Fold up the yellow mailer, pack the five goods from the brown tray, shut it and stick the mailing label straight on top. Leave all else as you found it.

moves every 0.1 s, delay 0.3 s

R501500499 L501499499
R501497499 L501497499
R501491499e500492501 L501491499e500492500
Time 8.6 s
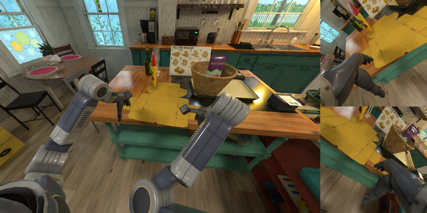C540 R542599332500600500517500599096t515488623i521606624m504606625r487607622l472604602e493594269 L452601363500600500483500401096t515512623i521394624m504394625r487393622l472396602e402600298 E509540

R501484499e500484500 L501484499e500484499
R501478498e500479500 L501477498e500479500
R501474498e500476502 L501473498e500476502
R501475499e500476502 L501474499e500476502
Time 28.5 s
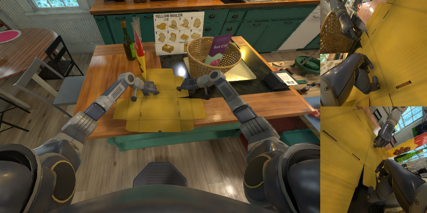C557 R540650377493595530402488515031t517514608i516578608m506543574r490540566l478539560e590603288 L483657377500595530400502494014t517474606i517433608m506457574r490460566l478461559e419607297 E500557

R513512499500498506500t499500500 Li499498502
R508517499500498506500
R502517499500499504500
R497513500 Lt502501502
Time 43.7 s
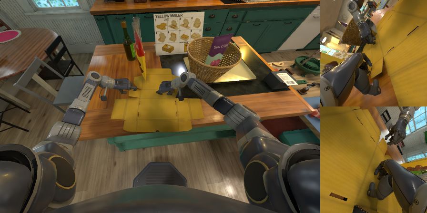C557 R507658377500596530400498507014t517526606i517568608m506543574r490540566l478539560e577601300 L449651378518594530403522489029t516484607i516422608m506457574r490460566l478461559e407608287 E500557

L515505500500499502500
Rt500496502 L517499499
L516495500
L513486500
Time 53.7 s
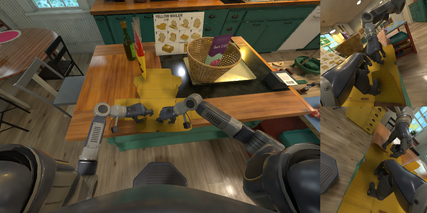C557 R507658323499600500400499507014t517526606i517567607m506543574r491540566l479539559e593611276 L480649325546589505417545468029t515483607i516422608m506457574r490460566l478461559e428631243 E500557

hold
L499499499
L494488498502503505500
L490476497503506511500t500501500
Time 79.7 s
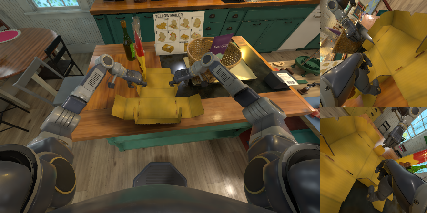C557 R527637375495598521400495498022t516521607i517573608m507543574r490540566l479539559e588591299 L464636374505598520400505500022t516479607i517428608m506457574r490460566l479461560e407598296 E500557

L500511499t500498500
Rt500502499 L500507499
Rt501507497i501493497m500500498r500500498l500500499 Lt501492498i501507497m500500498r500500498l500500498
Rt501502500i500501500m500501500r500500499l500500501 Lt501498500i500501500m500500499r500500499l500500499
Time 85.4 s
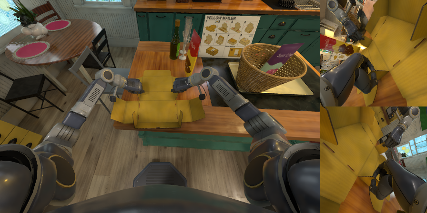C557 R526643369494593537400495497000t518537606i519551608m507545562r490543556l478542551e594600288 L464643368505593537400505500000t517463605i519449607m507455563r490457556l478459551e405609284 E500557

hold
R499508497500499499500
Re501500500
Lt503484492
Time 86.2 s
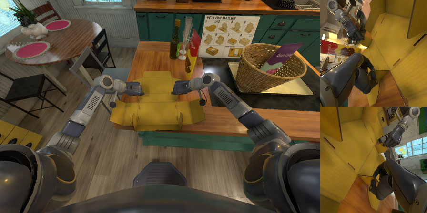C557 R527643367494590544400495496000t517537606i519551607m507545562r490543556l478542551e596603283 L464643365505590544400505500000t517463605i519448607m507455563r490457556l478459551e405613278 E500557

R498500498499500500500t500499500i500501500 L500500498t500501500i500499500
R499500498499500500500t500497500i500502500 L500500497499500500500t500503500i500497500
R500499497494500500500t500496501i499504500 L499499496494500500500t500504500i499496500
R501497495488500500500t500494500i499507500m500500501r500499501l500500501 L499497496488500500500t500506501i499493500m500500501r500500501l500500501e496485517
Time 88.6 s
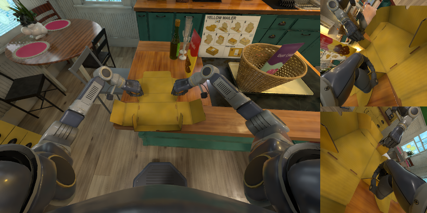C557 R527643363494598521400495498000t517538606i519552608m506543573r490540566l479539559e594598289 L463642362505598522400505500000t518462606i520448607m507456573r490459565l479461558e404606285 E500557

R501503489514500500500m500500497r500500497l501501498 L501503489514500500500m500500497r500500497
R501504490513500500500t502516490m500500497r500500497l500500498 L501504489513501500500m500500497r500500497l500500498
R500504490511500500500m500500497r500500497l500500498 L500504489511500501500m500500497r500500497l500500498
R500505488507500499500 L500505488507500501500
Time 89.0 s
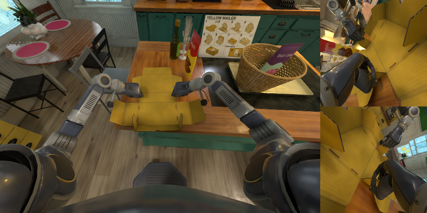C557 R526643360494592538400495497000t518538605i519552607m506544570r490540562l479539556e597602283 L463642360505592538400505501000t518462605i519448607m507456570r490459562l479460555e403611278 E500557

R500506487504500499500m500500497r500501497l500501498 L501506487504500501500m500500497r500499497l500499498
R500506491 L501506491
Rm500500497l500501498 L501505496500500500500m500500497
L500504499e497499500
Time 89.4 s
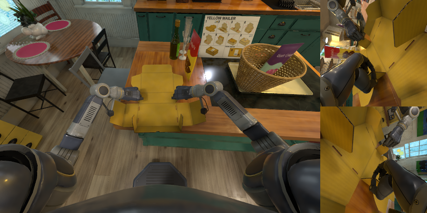C557 R526643356494586551400495497000t518538605i520552607m506544566r490540559l479540554e598608271 L463643356504586552400504501000t517462605i519448607m507456566r490459558l479460553e406619265 E500557

Rm500501498r499501499l500501498 Lm500499498r499499499l500499499
hold
R501505498 L500504498
R501506492501500500500r500502499 L501506492500500500500
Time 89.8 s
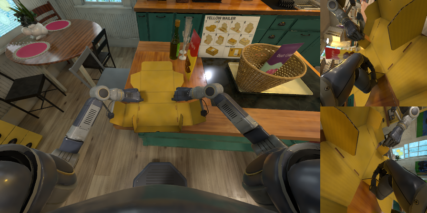C557 R526643356494585552400495497000t518538605i520552607m506544563r490541557l478541552e598609271 L463643355505585552400505501000t517462605i519448607m507456563r490459557l479460552e405619265 E500557

R501508486502500500500 L501508486501500501500
R501510484502500499500 L501509484502501501500
R501511486503500499500e500506484 L501510486503501500500
R500513492503500499500 L500512493504500500500
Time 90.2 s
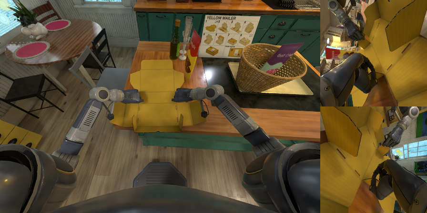C557 R527643353494584553400495497000t517538605i520552607m506545563r490543556l478542551e598611266 L463644352504585553400504501000t517462605i519448607m507455562r490458556l478459551e407621261 E500557

R501514500503500499500 L500513500504500501500
R501516508503500500500 L499515508503500501500
R501516514502500500500 L499515513
R500515514502500499500 L499514514501500500500
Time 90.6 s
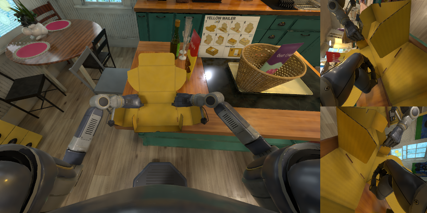C557 R526647350494581558400495496000t517538605i520552607m506545562r490543556l478542551e598613262 L464647350505581559400504502000t517462605i519448607m507455562r490458556l478459551e411625255 E500557

R500517513501500499500 L499516513501499500500
R501515509 L499515509500499500500
R501513506
hold
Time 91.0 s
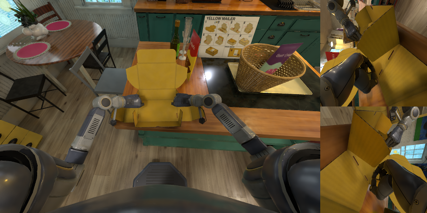C557 R526649355494578562400496496000t516537605i520551608m506545562r490544555l478542550e596614263 L463650354505578562400504502000t516462605i519449608m507455562r490457554l478458551e411625256 E500557

hold
Rt503513493i502489492
Rt501505498i500496498r500500501
Rt500499500i500501500r500500501
Rt500498500i500502500r500500501
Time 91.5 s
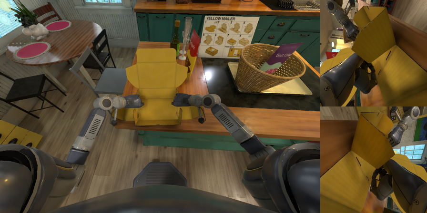C557 R527650356494577563400496495000t515537606i520551607m506545562r490544555l478542550e596615264 L463650355504577564400504502000t515463606i519449608m507455562r490457555l478458550e412625256 E500557

Rt501497501i500504501r500499500
Rt501496500i500505500r500500499
Rt501490500i499515500m500499505r500500503l500500503
Rt499483502i497520500m500498507r500499504l500499503
Rt500485503i497520500m500498508r500497508l501498506
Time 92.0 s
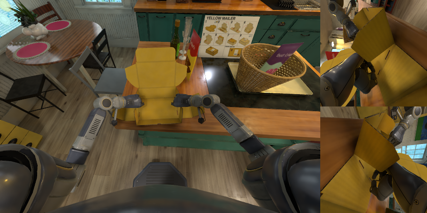C557 R527653356494579561400496496000t515534606i519553608m506545562r490543555l478542550e595615263 L463650355504577564400504502000t515463606i519449608m507455562r490457554l478458550e412625255 E500557

Rt500491501m500500506r500499504l500499503
Rm500501505r500500502
Rr500500502l500500502
Rt500500499
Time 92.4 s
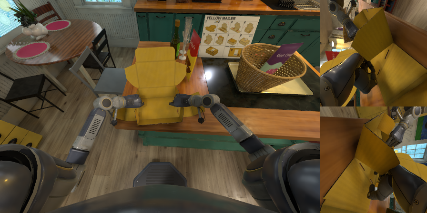C557 R527653356494579561400496496026t515517608i517574608m506542570r490541561l478540555e595615263 L463650355504577564400504502000t515463606i519449608m507455562r490457555l478458550e412625255 E500557

hold
R499498500r500500502l500500502
R499489498
R500479496
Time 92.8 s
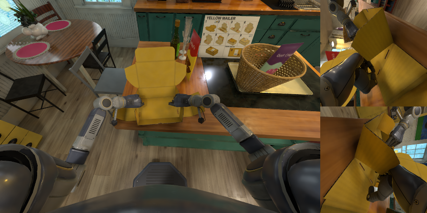C557 R527653356494579561400496496029t515516607i516577608m506544574r490541564l478540558e595615263 L463650355504577564400504502000t515463606i519449608m507455562r490457555l478458550e412625255 E500557

R501474495r500499501l501499501
R500474496
R496476502498500501500
R492478509495499503500
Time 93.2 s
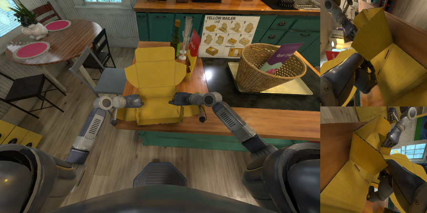C557 R527645354494579561400496496029t515516607i516577608m506544574r490541565l478540559e597613263 L463651355504577564400504502000t515463606i519449608m507455562r490457555l478458550e412625255 E500557

R487482519492498505500
R483485528489497507500e493481543
R481486532488497508500e488479545
R482486530489497508500
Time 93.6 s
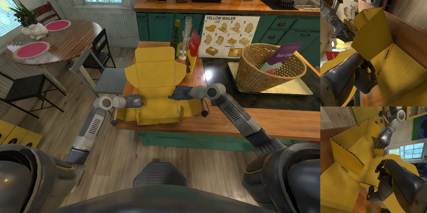C557 R524636356491582557400492495029t515516607i516577608m506544574r490540566l479539560e599610269 L463651355504577564400504502000t515463606i519449608m507455562r490457555l478458550e412625255 E500557

R488492517493498505500
R496497505
Rt501500500
hold
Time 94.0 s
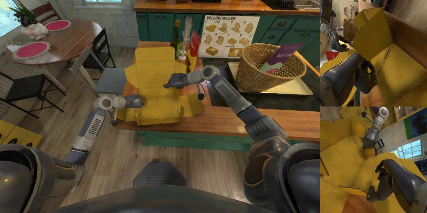C557 R517630368479589541402480493029t515516607i516577608m506544574r490540566l479539560e594601287 L463651355504577564400504502000t515463606i519449608m507455562r490457554l478458550e412625255 E500557

R500501500
hold
R499501501
R499502501
hold
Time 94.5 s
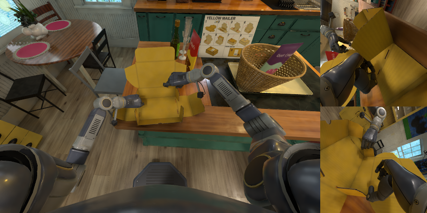C557 R516630369478589541402479493029t516516607i516577608m506544574r490540566l479539560e593601289 L463651355504577564400504502000t515463606i519449608m507455562r490457554l478458550e412625255 E500557

hold
hold
R499505505500498500500
R499509510500496500500
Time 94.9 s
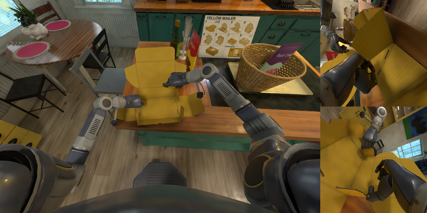C557 R516630369478589541402480493029t516516607i516577608m506544574r490540566l479539560e592601289 L463651355504577564400504502000t515463606i519449608m507455562r490457554l478458550e412625255 E500557

R499510508500496500500
R499510503
R499510499500499500500
R500508497
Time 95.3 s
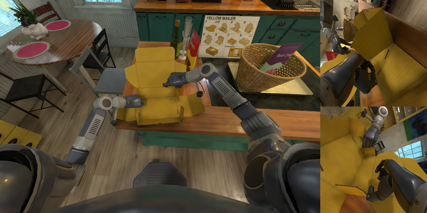C557 R516633372477589540403479489029t516516607i516577608m506544574r490540566l479539560e590601292 L463651355504577564400504502000t515463606i519449608m507455562r490457554l478458550e412625255 E500557

R500505498
hold
Rt501499500
hold
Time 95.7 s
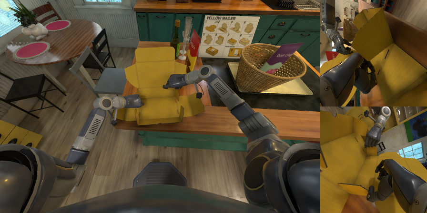C557 R516636371476588540403479488029t515517607i516577608m506544574r490540566l479539560e589602291 L463651355504577564400504502000t515463606i519449608m507455562r490457555l478458550e412625255 E500557

Rt502499500 Lt504487493i503512492r500500501
Lt501495498i501504498
Lt500501500i500499500
Rt503499500 Lt500502500i500498500
L500506502t501503500i499496500
Lt500505500i499495500r500500499
Rt504498501 Lt501511501i498485500m500501505r500501502l501502502
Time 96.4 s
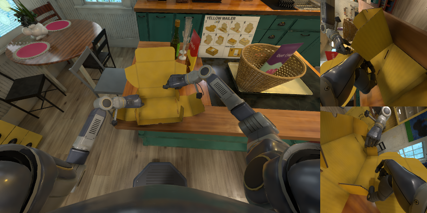C557 R516636371477589540403480488029t514517607i516577608m506544574r490540566l479539560e589602291 L463652355504578563400504502000t514464606i520449607m507455562r490457555l478458551e412625255 E500557

Lt501510501i498484500m500501506r500502507l501502505
Rt505498500 Lt502507501m499499507r500501505l500501504
Lt501503500m499500506r500501503l500501503
R500503498t506499500 Lm500500505r500502503l500500502
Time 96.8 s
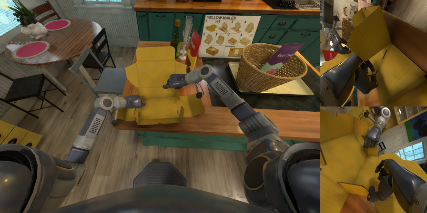C557 R516636371477589540403480487029t514516607i516577608m506544574r490540566l479539560e590602290 L463653354504579561400504502009t515472606i518439608m507456565r490458556l478460552e412625255 E500557

Lm500501504r500502504
Lr500501503l501500502
Lr500500502
R500503496 L500497499r500499501l500500502
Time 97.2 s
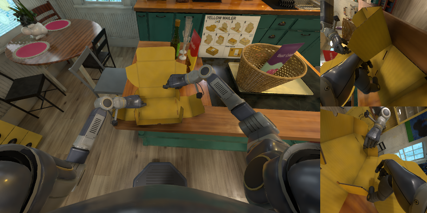C557 R516636371477589540403480487030t515516607i516577608m506544574r490540566l479539560e590602290 L463653354504579561400504502018t516476607i517430607m506456572r490460561l478461556e412625255 E500557

R501504491 L500486498r500499501l500500502
R501505485 L499474496r500499501
R502507481e507507486 L499469495
R501509480 L499469496
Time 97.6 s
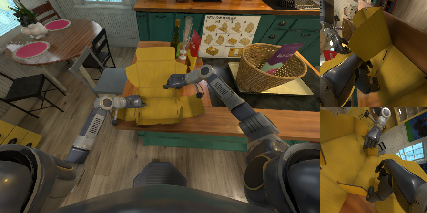C557 R516636371477589540403480487030t516516607i516577608m506544574r490540566l479539560e590602290 L463652354504579561400504502018t516476606i517430607m506456574r490461565l479461558e412625255 E500557

R501511486 L498471495499501499500
R501511492 L497476492499502497500
R500510497t504500500 L493486487497504493500
L489496481496506489500e499502484
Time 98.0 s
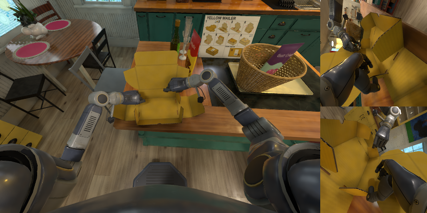C557 R516637363477589540403480487030t517516607i516577608m506544574r490540566l479539560e593605284 L463638353505579561400504502018t516476606i517430607m506456574r490460566l479461559e407622259 E500557

R500508500t503499500 L487502478495507486500
L487505475494507484500
Rt502498500 L486506474494508483500
L486506474494508484500
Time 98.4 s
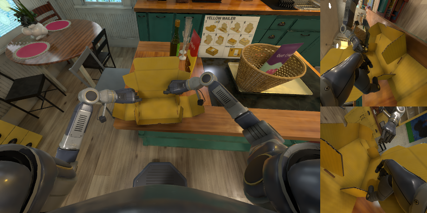C557 R517638363477589541403481488029t517517607i516577608m506544574r490540566l479539560e593605284 L460633347516580558401514507018t516476606i517430607m506456574r490460566l479461559e406622255 E500557

L486506474494508484500
Rt502497500 L488506476495508485500
Rt501497500 L493504486497505490500
L498502496498502497500
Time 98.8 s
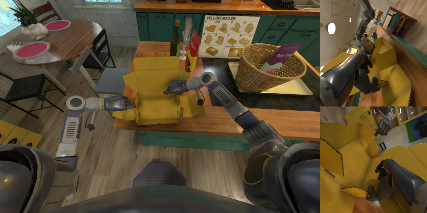C557 R517638363477589540403481488028t517517606i516577608m506544574r490540566l479539560e593605284 L454635334545577546411542517018t516476606i517430607m506456574r490460566l479461559e412625246 E500557

hold
hold
hold
Rt501497501
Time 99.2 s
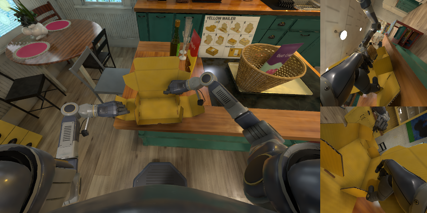C557 R517638363478589540403481488029t517517607i516577608m506544574r490540566l479539560e593605284 L452636329556572540418553520018t516477606i517430607m506456574r490460566l479461559e413626245 E500557

L500501501
L500502501
Rt501498500
hold
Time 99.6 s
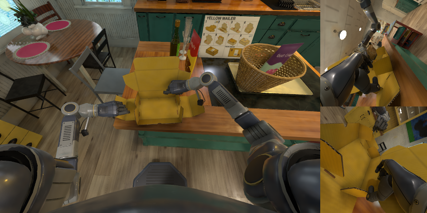C557 R517638363478589540403481488030t516516607i516577608m506544574r490540566l479539560e593605284 L452637329556573540417553520018t516477606i517430607m506456574r490460566l479461559e412626245 E500557

hold
Lt504498501i500497502m500500501
Rt501499500 Lt526485503i499480508m499501515r500501505l500500501
Lt544466496i501458508m498472546r498491535l500501513
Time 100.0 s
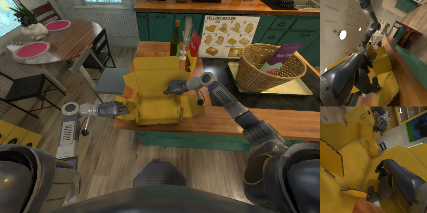C557 R517638363478589540403481488030t516515607i516577608m506544574r490540566l479539560e593605284 L452637329556573540417553520018t516477606i517430607m506456574r490460566l479461559e413626245 E500557

Lt546449482i504441494m498419545r494449554l493479540
Lt524441469i507448482m499397516r493405532l481436538
Rt502499500 Lt499449469i508472485m500421487r494405497l479422515
Li507490492r498441477l486438488
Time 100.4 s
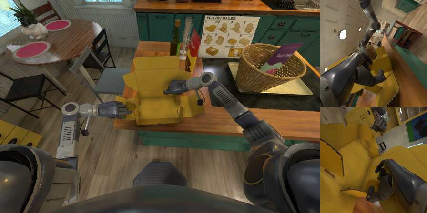C557 R517638363478589540403481488030t515515607i516577608m506544574r490540566l479539560e593605284 L452637329556573540417553520023t559448605i517389616m504431620r488452601l479461576e413626245 E500557

Lt492487490i504495495m500489491l497475486
Lt492496500i502496496m500493493l502492493
Lt495498500r500499498l501495495
Rt503499500 L504506503t496499501m500499498r500499499
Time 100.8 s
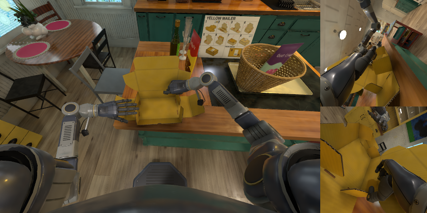C557 R517638363478589540403481488030t515516607i516577608m506544574r490540566l479539560e593605284 L452637329556573540417553520027t561399574i526360600m504353608r482358600l459384591e413626245 E500557

L511515508500501500500m500501500e498499506
L514520511500502500500m500497496
L511519509
L507516505
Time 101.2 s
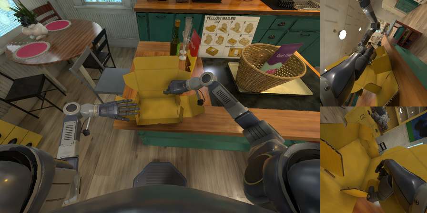C557 R517638363478589540403481488029t516516607i516577608m506544574r490540566l479539560e593605284 L453639330556573540417553520028t556396574i527356597m504350607r482355597l460377585e413626245 E500557

L503512502500500500500
L500509503499500500500
L500506508
L500504513498500500500
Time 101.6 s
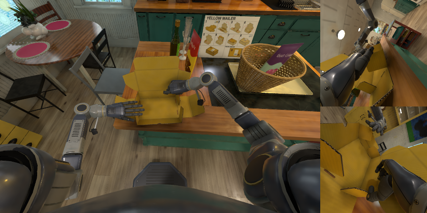C557 R517638363478589540403481488029t516516607i516577608m506544574r490540566l479539560e593605284 L457647333557573539418553522028t556396574i527356597m504350607r482355597l460377585e413626248 E500557

L500504515497500500500m500496495
L500505515497500500500
L500506515497500500500m500496495
Rt502498501 L500507515497500500500m500497495
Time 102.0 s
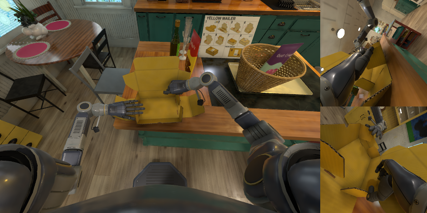C557 R517638363478589540403481488029t516516607i516577608m506544574r490540566l479539560e593605284 L457649337557574537418553520028t556396574i527356597m504350606r482355597l460377585e411625252 E500557

L500509514497500500500m500500499
L500510513i501502502
L500511512498499501500i501503503m500501500
L501513512i502504504m500496495
